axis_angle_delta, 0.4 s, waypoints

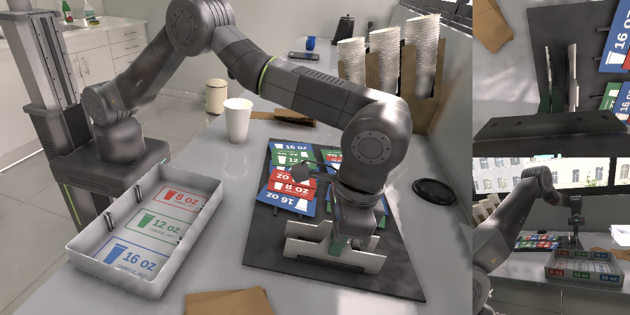R 721 -270 59, 0 0 -100, -9 100 0, 2. Base. Camera 630 -626 448, -22 80 -55, 96 29 4

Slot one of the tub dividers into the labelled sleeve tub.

position: -1.4 -0.3 4.7; rotation: -0.19 -0.28 -0.94 1.0; gripper: 0.4
base: 0.0 0.0 0.0
